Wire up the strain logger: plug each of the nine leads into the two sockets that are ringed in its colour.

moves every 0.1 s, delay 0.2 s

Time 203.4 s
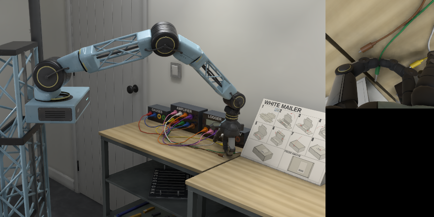C515 R580684740494599508488491599000t500486658i530623658m500508661r470621660e502543698

R500501500500500502500i500495504r500498502
R501501500501500509500
R502499499501501515500r500500499
R502490500501501512500
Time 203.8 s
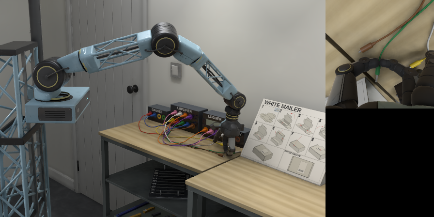C515 R580684740489599509488490599000t500487658i530620661m500508661r470618663e503547697

R501480501i500499501r500499500
R499468500
R495464498500500501500
R479469491500498501500t500504498i500498502m500493496r500498502
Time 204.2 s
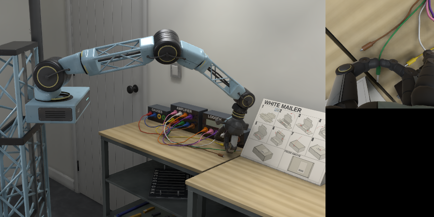C515 R580676740479597510490488599000t500487658i530617663m500508660r470617663e503548697

R460477484500497500500t500505497i500495504m500492495r500497503
R447485481501496500500i500493505m500491495r500495504
R442491483501494501500r500492505e478458474
R439496488501493501500t500506496i500496502m500490494
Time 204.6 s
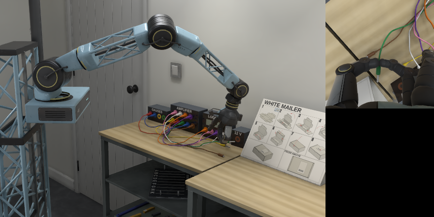C515 R566666734479597510486487598000t500487658i530613666m500507660r470614665e496530690

R438496492501493501500i500496502m500489493r500495503
R437496497501493501500t500507496
R437497502501493501500i500499501m500488493r500499501
R438497506502493501500t500508495m500487492
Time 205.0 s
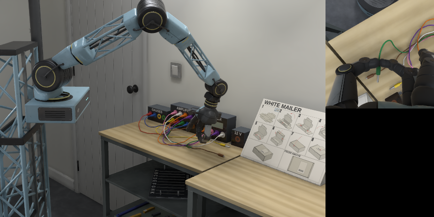C515 R540664731478597509476486596000t500487658i530607669m500507660r470607669e486514684

R439497511502493501500m500486492
R440497516501493501500t500509495m500486491
R441497520501493501500
R443497526501493501500t500510494i500498501m500484490r500498501
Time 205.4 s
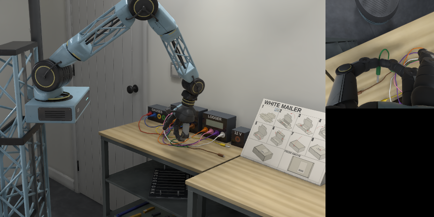C515 R513664735477597508466484593000t500487658i530608670m500507661r470607670e478503685

R445496530501492501500
R449496534501492501500t500511493i500497502m500483488r500497502
R452497538502492500500i500497502m500482488r500497502
R456497543502492500500t500512492i500495503m500481487r500495503
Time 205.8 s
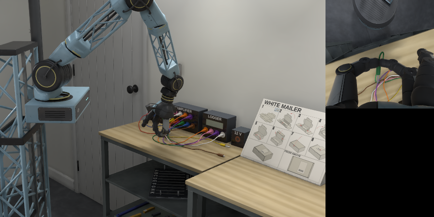C515 R490662748476597507456483588000t500487658i530606671m500507661r470605671e474496694

R459497548502492501500t500511494i500495502m500483489r500494503
R466497552501492501500t500510494i500495502m500484490r500494503
R471497554501492501500t500508495i500495503m500486492r500494503
R478496558502492501500i500495503m500487492r500495502
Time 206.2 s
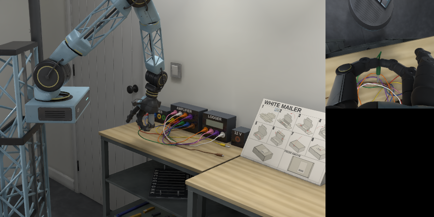C515 R473661768475597506446481582000t500487658i530600674m500507661r470599674e472494709

R485497560502492501500
R493497561502492501500i500498500m500486492
R500497562502493501500m500487492
R507497561502494500500i500499500
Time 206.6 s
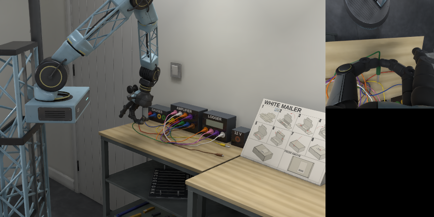C515 R466660793474596504436480574000t500487658i530595677m500507661r470594676e473498725

R514498560502495500500
R520498559
R525498557m500486492
R530498554m500487492
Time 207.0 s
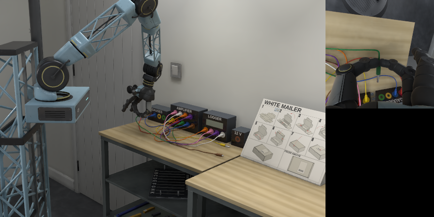C515 R472659819473596504431478569000t500487658i530594676m500507661r470594676e477508738

R531501549
R525514535t500509494m500485490
R516527521t500511493m500483489
R511530512t500512492m500481487
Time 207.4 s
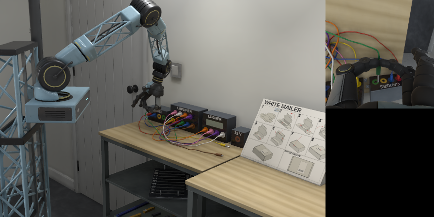C515 R484660839472596504431478569000t500487658i530594676m500507661r470594676e481520750

R509526509t500514491m500479485
R508521506t500515490m500477483
R506516505m500477484
R504509504t500511493i500498501m500482488r500498501
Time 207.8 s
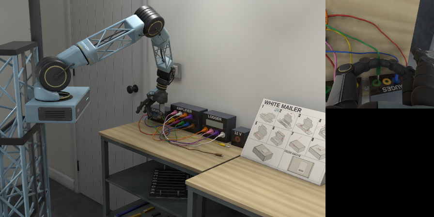C515 R488672844473596504432478569000t500488658i530594676m500507661r470594676e484531755

R502504502t500508495i500497501m500487492r500497502
Ri500499501r500498501
Rr500500499
Ri500502499r500501499
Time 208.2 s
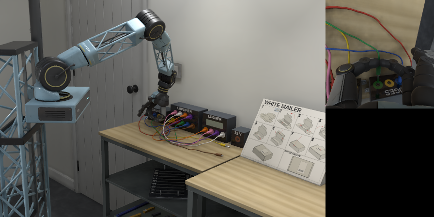C515 R489674845473596504432478569000t500487658i530592677m500507661r470592677e485533757

hold
hold
R501501502498498501500
R503501504497497502500
R504502505498498502500
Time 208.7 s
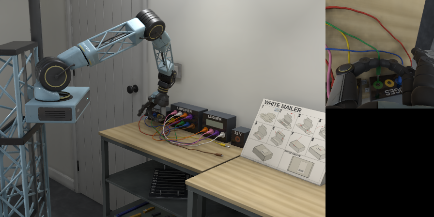C515 R489674845473596503431478569000t500487658i530594676m500507661r470593676e485534757

R505501505
R505499505
R505499506
hold
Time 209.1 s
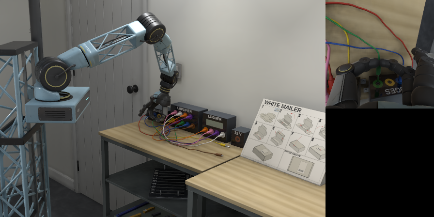C515 R491675847471596501430478568000t500487658i530594676m500507661r470593676e485537759

hold
hold
R500500500
hold
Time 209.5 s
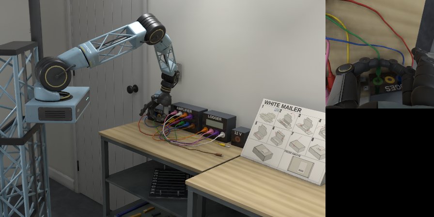C515 R492675848471596501430478568000t500487658i530594676m500507661r470593676e485538760

R501500501501500499500t500507496m500489494r500501500
R502500503503500497500t500506496m500490494
R504500504505500495500t500505497m500491495
R506499505506500495500m500492495
R508498506507501494500
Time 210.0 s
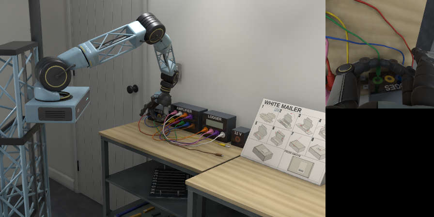C515 R493675849475597504429478567000t500487659i530594676m500507661r470594676e485536759

R509498508507501494500t500506496m500491494
R511498509507502494500m500490494
R512498511507503495500i500501500m500491495r500503499
R515497513506504496500t500505497i500507497m500493496r500508496
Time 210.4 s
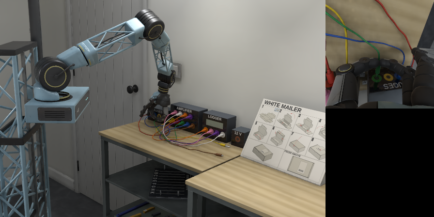C515 R493675849482598512426478563000t500487659i530594676m500508661r470592677e484532757

R518495516i500511495r500513494
R520494519i500511494r500515492
R522494522503506500500i500508495m500492496r500515492
R521494522i500503498m500491496r500514493
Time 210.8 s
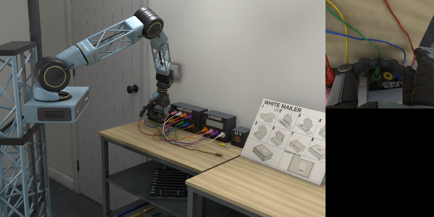C515 R495675850485598513422480559000t500487659i530604672m500508661r470594677e483532757

R521495522t500506497i500499500r500509495
R502503503500500500500i500497502m500489495r500507496
Rt500507496i500495503r500505497
Ri500494503m500488494r500498501
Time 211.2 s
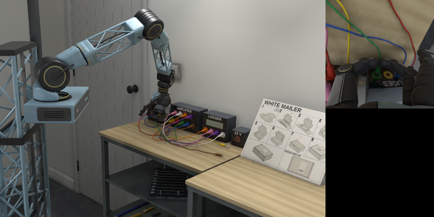C515 R495675850485598513419481556000t500487659i530605671m500509661r470602673e484532757

Rt500506497i500495503m500490496r500496502
R503503502500502501500i500498501r500498501
Rt500505498i500503498m500492497r500503499
R502502501i500506496r500507497
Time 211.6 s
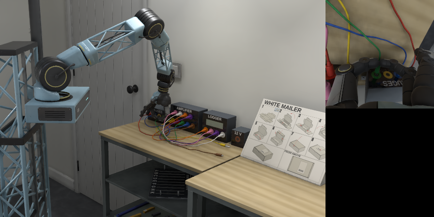C515 R495675850485598513421480557000t500487658i530600674m500508660r470600674e484532757

R501502500i500508496r500507496
R501501499i500507497r500505497
R501500499
R500500499i500502499r500503498
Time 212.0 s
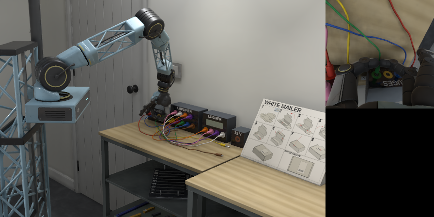C515 R495675850485598513421480558000t500487659i530608669m500508661r470607670e484532757

R500499499t500505497i500501499r500501499
Rt500506496m500491495r500498501
R502499501i500498501m500490495r500496502
R503499502t500507495i500495503m500490494r500494503
Ri500494504m500489494r500493504
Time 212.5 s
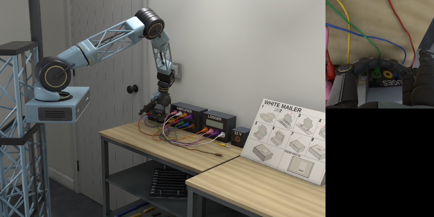C515 R495675850484598513421480558000t500486659i530610668m500508661r470608669e484532757

Rt500508495i500493504m500488493r500493504
Ri500494503r500494504
Rr500495503
R502499502502502501500i500495502r500496502
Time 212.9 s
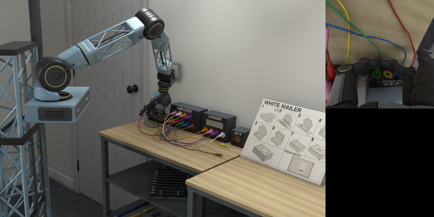C515 R495675850484598512421480558000t500486659i530603672m500508661r470600674e484532757

R501500501505506502500i500495502
R502500501507508503500
R504499503
R506499505
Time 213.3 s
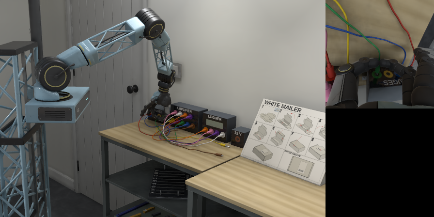C515 R495675850483597518425476561000t500487659i530597675m500508661r470596676e486532753

R507499507i500498501r500499500
R508498507
hold
hold
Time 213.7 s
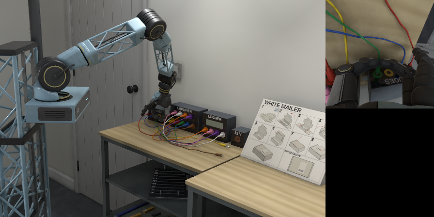C515 R495675851482596520427473563000t500487659i530595676m500508661r470595676e486533753

R509498509
R511498510
R511498511
R507499507
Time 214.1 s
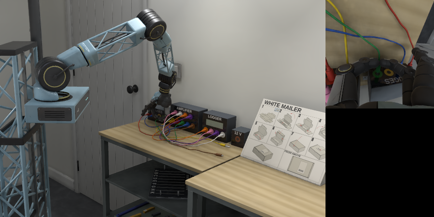C515 R497674852482596520427473563000t500487659i530595676m500508661r470594676e486533753

R507498506
hold
hold
R504499503
R502500501
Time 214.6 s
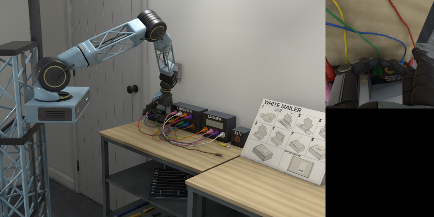C515 R497674852482596520427473563000t500487659i530595676m500508661r470594676e487534754

R500500499
R499500498
hold
R499500498
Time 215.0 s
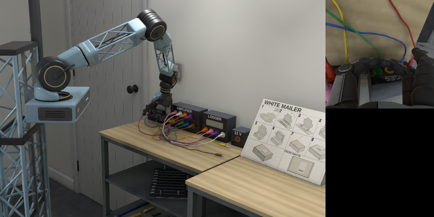C515 R497674852482596521427473563000t500487659i530595676m500508661r470594676e486533753

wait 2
Rt500506496i500503499m500490494r500503499
Rt500501497i500514493m500498496r500514493
Rt500495499i500517491m500507499r500521488
R500499498t500493499i500521487m500510499r500516490
R501490496t500492500i500516489m500511501r500516489
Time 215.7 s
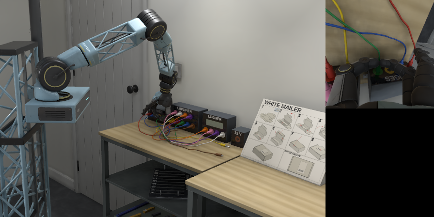C515 R497675852482596520427473563000t500486658i530606671m500509659r470606671e486533753

R502479495t500495500i500512490m500506501r500513490
R502466494i500507494
R505458491500501500500t500500501i500505496m500498500
R511460479499504499500t500501501
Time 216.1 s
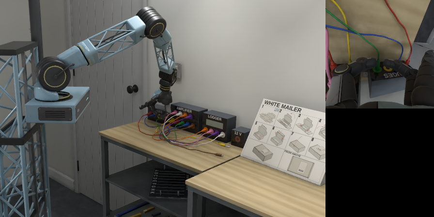C515 R497667851483596521427473563015t500480658i530620661m500519660r470624658e485527750

R516470466497509498500t500501500
R520483454495516497500
R523493448494521497500
R525498445493523496500
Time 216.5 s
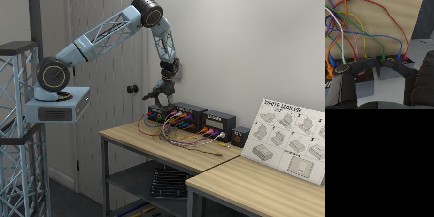C515 R503654837488597519435478573013t500481658i530623658m500517660r470624658e480513741

R525499445492524496500
R524499446492524497500
R525499447492524498500
R527499447491524498500
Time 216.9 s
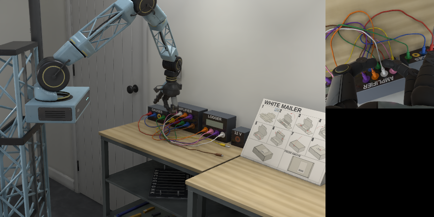C515 R513654814499599512464488593012t500481658i530623658m500517660r470624658e473502737

R527499447491523499500
R529498449491523500500
R532499449491524501500
R534500451491525501500
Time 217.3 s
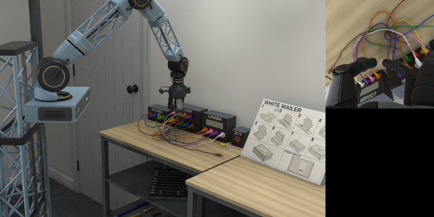C515 R525653791502600500498500600012t500481658i530623658m500517660r470624658e470498735

R535501453491525502500
R537503454491524503500
R540505455491524503500
R542505457492524504500
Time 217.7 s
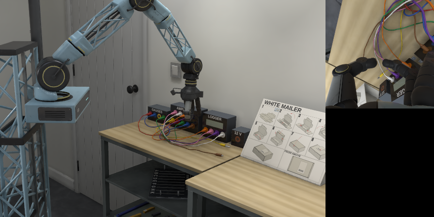C515 R540653770496599488534512593012t500481658i530623658m500517660r470624658e475503734

R542504460493524504500
R542504461494521504500
R539505465495517504500
R530504474497511502500
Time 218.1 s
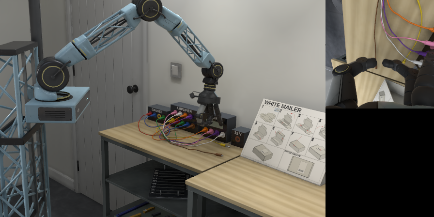C515 R557655752484597481562524574012t500481658i530623658m500517660r470624658e485515731

R519502482
R509500491
R504500497500500500500
hold
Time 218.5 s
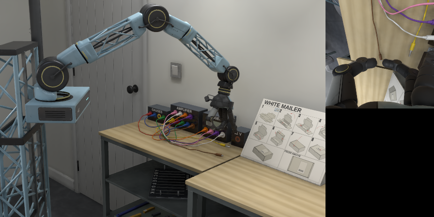C515 R566656744480596481569528567012t500481658i530623658m500517660r470624658e490523728

hold
hold
hold
hold
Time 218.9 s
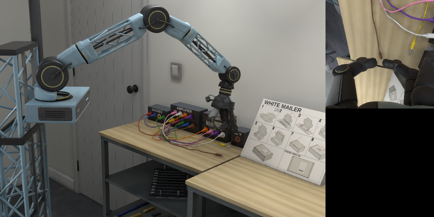C515 R567656744480596481569528567012t500481658i530623658m500517660r470624658e491524728

R498509501
R495518503500501499500
R494525504
R494526504500501500500
R496525502
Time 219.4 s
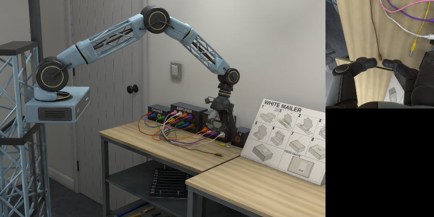C515 R566661745480596481570527566012t500481658i530623658m500517660r470624658e492526729

R499521501
R500519500
R499518499
R497514497
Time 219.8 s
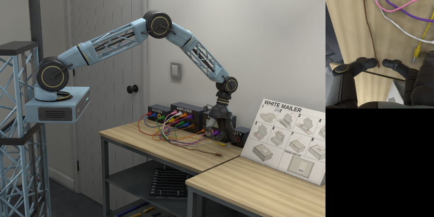C515 R564671745479596481570528566012t500481658i530623658m500517660r470624658e494532731

R493508493
R490502489
R486500486
R483500483
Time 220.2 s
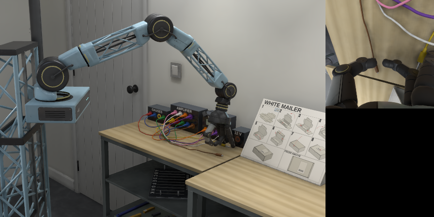C515 R562676744480596481570528566012t500481658i530624658m500517660r470624658e494532730

R481499481i500502498
R480499479
R481499480
R483500483
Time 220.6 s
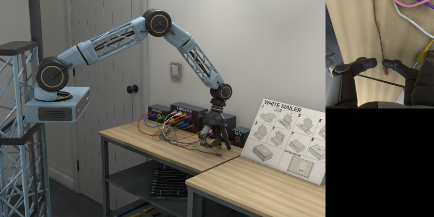C515 R555676736480596481570527566012t500481658i530624658m500517660r470624658e492525726

R486500486
R492500492
hold
hold
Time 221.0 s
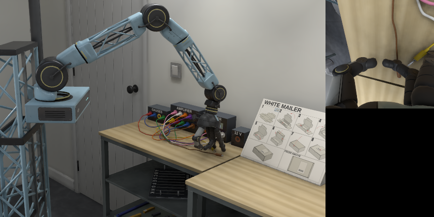C515 R548676730480596481570527566012t500481658i530623658m500517660r470624658e490521723

hold
R500489500
R500477500
R502463503500502499500
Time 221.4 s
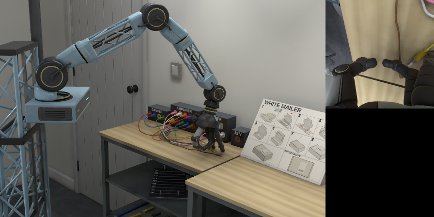C515 R548676730480596481570528566012t500481658i530623658m500517660r470624658e490520723

R504459508502505497500
R511473521506513493500
R516494532509521489500
R519507536509524486500
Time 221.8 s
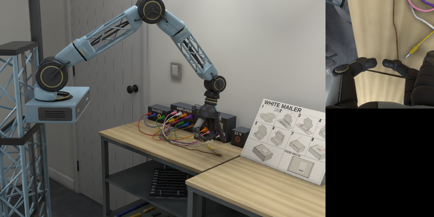C515 R550661732483597484574523563012t500481658i530623658m500517660r470624658e484511722

R517508534507523486500
R512505526505517489500
R509504518503510493500
R506503510502505496500
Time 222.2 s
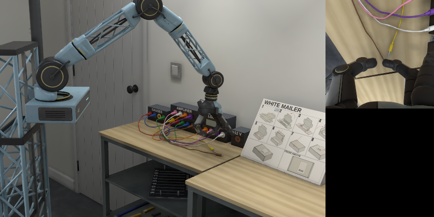C515 R557663747498600498593502536012t500481658i530623658m500517660r470624658e482510726

R502502504
hold
R500500500
hold
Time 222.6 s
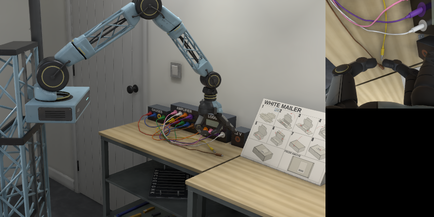C515 R559664751503600500595497530012t500481658i530623658m500517660r470624658e482510728

hold
hold
R501507503503505499500
R503515506505510498500
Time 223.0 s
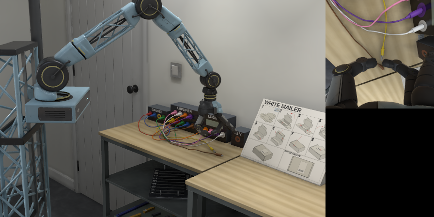C515 R560664751503600501595497530012t500481658i530623658m500517660r470624658e482510728

R505524510508514497500
R505529513509516497500
R503531510507513497500
R502530505504507498500
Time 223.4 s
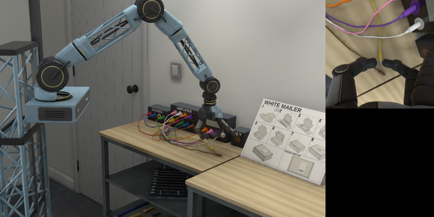C515 R561673755507599509599492511012t500481658i530623658m500517660r470624658e486515726

R501524501i500502498
R501517500t500502500m500498500
R500508500501500499500t500505500m500495500
R499502501502500499500i500502498
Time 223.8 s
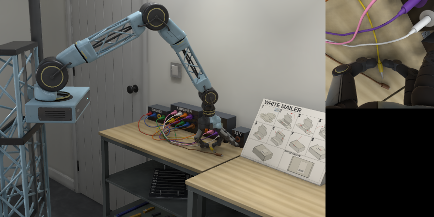C515 R562683756510599512599490504012t500481658i530623659m500516660r470624658e490522726

R499500500502500500500t500504500m500495500
R500500499502500500500t500504500m500495500
R500500499502500500500m500495500
R500500500502500499500t500499500m500499500
